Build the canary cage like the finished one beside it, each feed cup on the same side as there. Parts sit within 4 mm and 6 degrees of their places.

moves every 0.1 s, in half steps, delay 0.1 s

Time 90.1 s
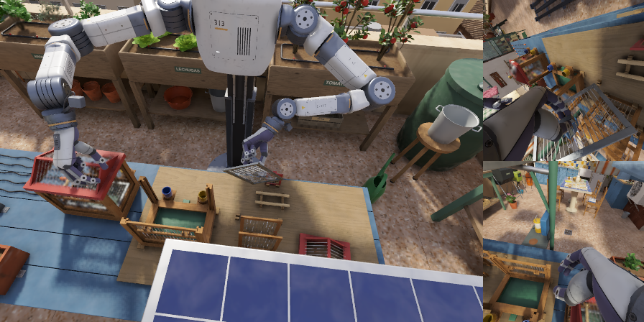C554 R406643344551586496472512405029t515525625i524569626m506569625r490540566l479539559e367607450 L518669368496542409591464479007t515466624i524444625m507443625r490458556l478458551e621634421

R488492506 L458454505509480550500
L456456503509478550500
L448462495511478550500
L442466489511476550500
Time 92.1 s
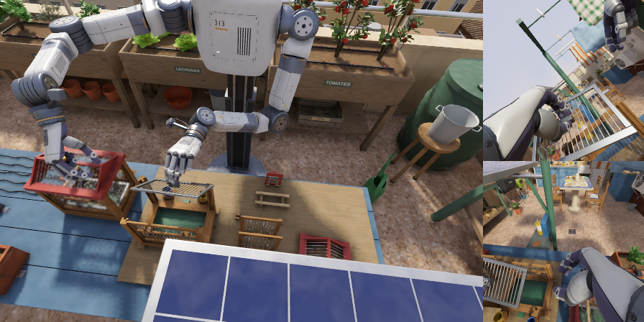C554 R404642345556583496472514405029t515525625i524569626m506569625r490540566l479539559e366607452 L455658344483563424514577562007t515466624i524444625m507443625r490458556l478458551e538673428

L484572486506492512500e505484466
R502498500 L492584494504496506500e515484466
L498592498e521482462
L498594498e519478458
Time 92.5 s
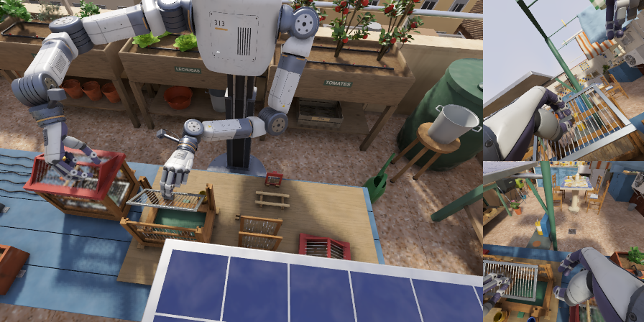C554 R404642345556583496472514405029t515525625i524569626m506569625r490540566l479539559e366606452 L452673341483565426504576565007t516466624i524444625m506443625r490457556l478458551e540669421

L500594498504500500500e511476458
L500594498e499474462
L500584500e491474470
L500572500502500500500e484478478
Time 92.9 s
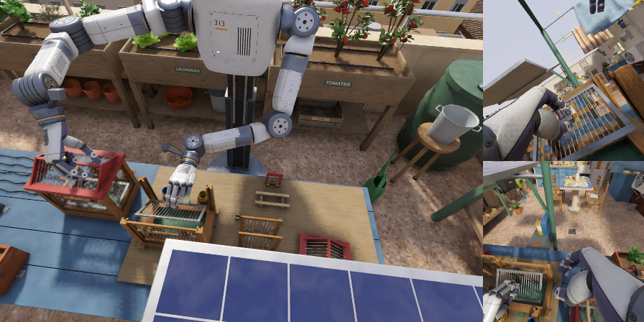C554 R404642345556583496472514405029t515525625i524569626m506569625r490540566l479539559e366607452 L452692341483566427504575566007t516466624i524444625m506443625r490457556l478458551e541664414

L500548500e486488492
L500530500e490498500
L500514502
hold
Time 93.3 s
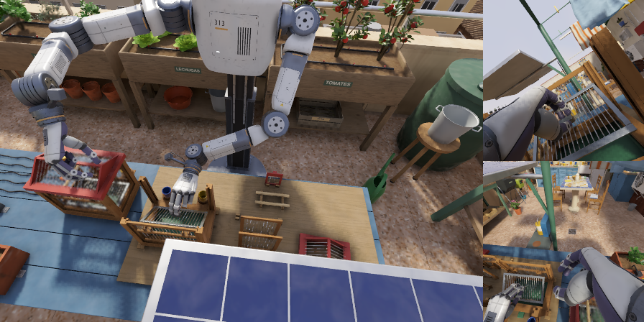C554 R404642345556583496472514405029t515525625i524569626m506569625r490540566l479539559e366607452 L452702340482566427504575567007t516466624i524444625m506443625r490457556l478458551e538663413

hold
hold
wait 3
R500502502
hold
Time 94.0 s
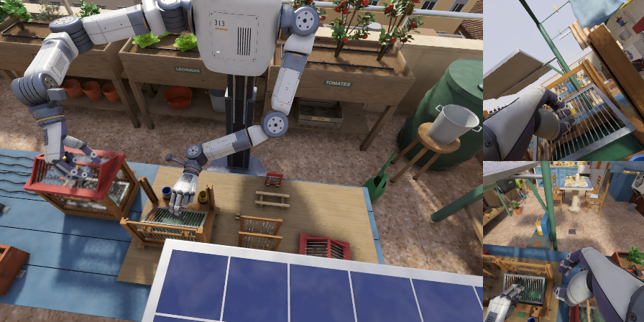C554 R404642345556583496472514405029t515525625i524569626m506569625r490540566l479539559e366607452 L452702341482566427504574567007t516466624i524444625m506443625r490457556l478458551e538663413

hold
hold
L500504500504500500500
L498508498508500498500
L496516496514502496500e496490490
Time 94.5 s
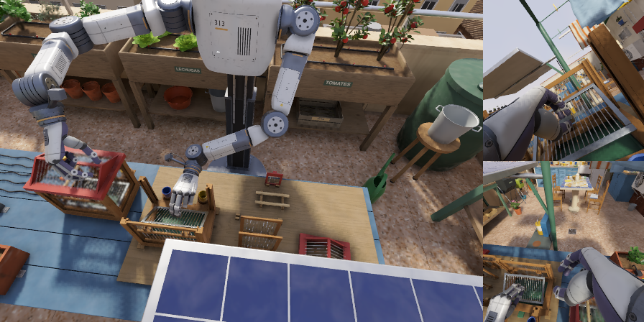C554 R404642345556583496472514405029t515525625i524569626m506569625r490540566l479539559e366607452 L452703340483568429504573569007t516466624i524444625m506443625r490457556l478458551e538663413

L494522496520502496500e496484482
L494526494524502497500e494484484
L494526494526502495500t501484495m500505498e494490490
R500500500 L496522492528502495500e494484486
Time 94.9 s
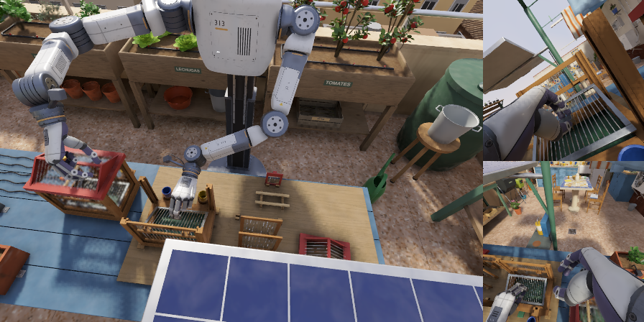C554 R404642345556583496472514405029t515525625i524569626m506569625r490540566l479539559e366607452 L451708340484579441507561579007t516465624i524443625m506443625r490457556l478458551e537660410

L498518492528500497500e494478478
L498514490526500497500t501486495i498509497m499508497e494478480
L498516490526500497500e492484486
L498514490526500497500e492480484
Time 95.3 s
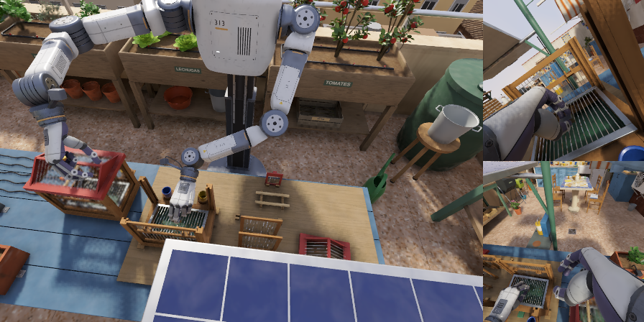C554 R404642345556583496472514405029t515525625i524569626m506569625r490540566l479539559e366607452 L451712338486589457509545589007t516464624i525442626m506442626r490457556l478458551e536656407

L500512490526500497500e490474478
L500510490524500498500e490476482
L500510492520500498500
L500506496512500498500
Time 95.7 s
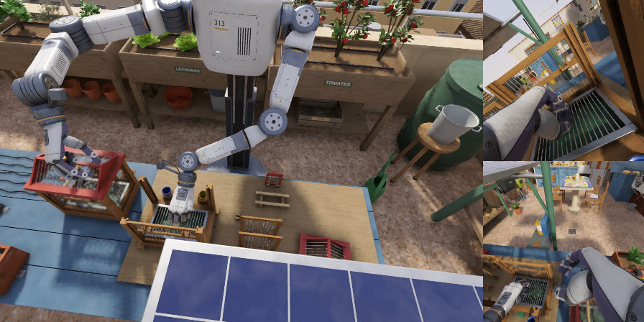C554 R404642345556583496472514405029t515525625i524569626m506569625r490540566l479539559e366606452 L451715337487595472509529595007t516464624i525442626m506442626r490457556l478458551e534652403

hold
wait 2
L500500498
hold
L500502500
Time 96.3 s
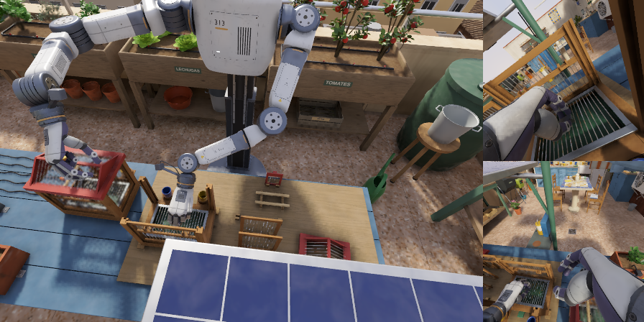C554 R404642346556583496472514405029t515525625i524569626m506569625r490540566l479539559e366607452 L451714337488596474509527596007t516465624i525443626m506442626r490457556l478458551e534652403

hold
Lt501488496
Lt501495499i499504499m500503499
Lt500501500i500499500m500499500
Lt500502500i500497500m500497500
Lt500504500i500496500m500496500
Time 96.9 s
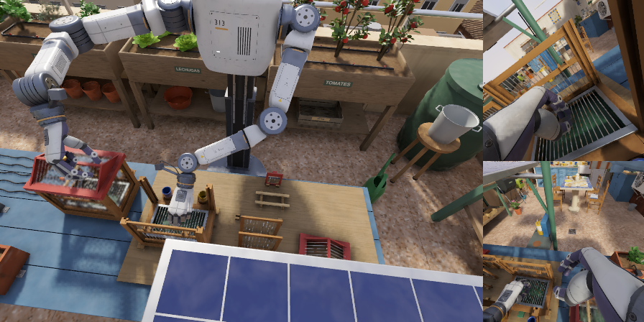C554 R404642346556583496472514405029t515525625i524569626m506569625r490540566l479539559e366607452 L451714337488596474509527596010t516466624i525441626m506441626r490457556l478458551e534652403

Lt500508500i500491499m500491499r500502502l500501501
Li499493499m500493499r500501504l501502505
Lt500503501i499496500m500496500r500503505l500501504
Lr500501506l500501503
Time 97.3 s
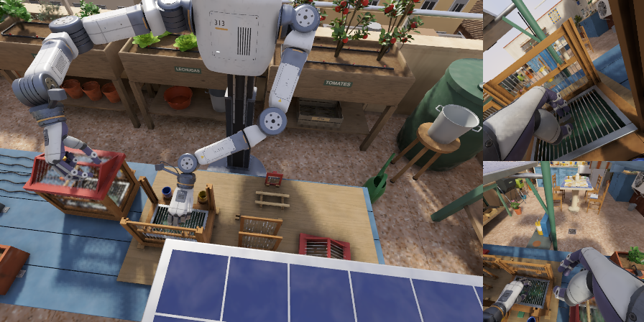C554 R404642345556583496472514405029t515525625i524569626m506569625r490540566l479539559e366607452 L451715337488596474509527596025t515473624i524433625m506433625r490459559l478460554e534652403

Lt500499500l500500502
Lm500501500r500499503
Lr500500502l501500502
Lr500500502
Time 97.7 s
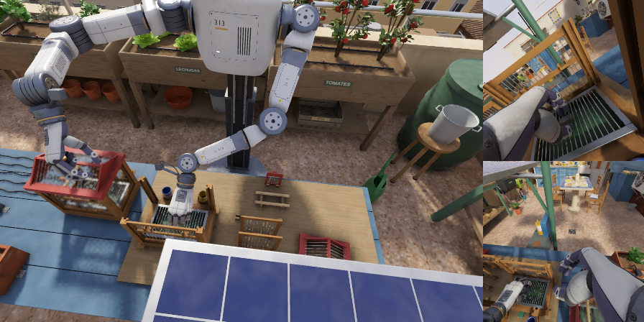C554 R404642345556583496472514405029t515525625i524569626m506569625r490540566l479539559e366607452 L451715337488596474509527596025t515473624i524433625m506433626r490460565l478460557e533652403

L500492500l500500502
L502480502l500500502
L504462504e520484480
L504448506e525472471
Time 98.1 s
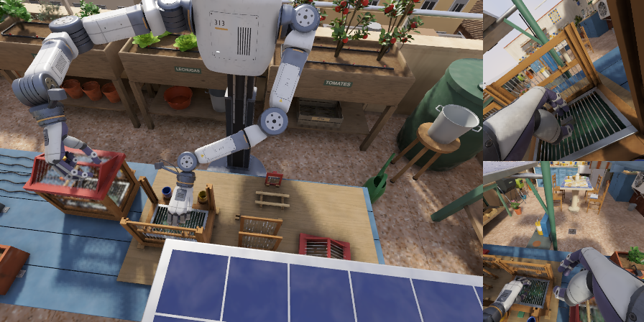C554 R404642345556583496472514405029t515525625i524569626m506569625r490540566l479539559e366607452 L451711338488596474509527596024t515473624i524433625m506433626r490460566l478460559e535651402

L504430506e527468467
L504418506e525470471
L502402504e523466470
L502394504e519462472
